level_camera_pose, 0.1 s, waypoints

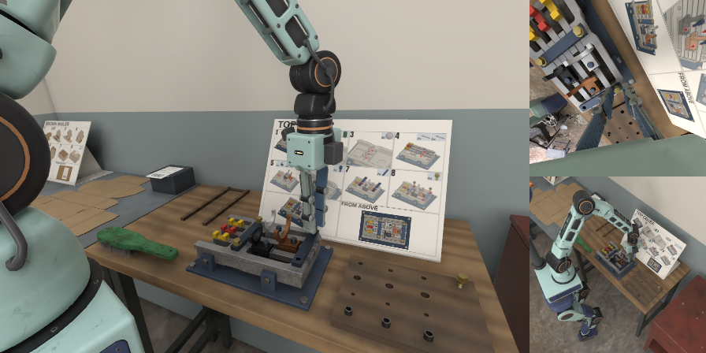R 84 276 486, 0 100 -1, 69 1 73, 22. Base. Camera 360, -2 34 94, 100 6 0
R521569371500600499569501573022 B500500500

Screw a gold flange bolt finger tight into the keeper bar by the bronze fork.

R521569371500600500506500600022
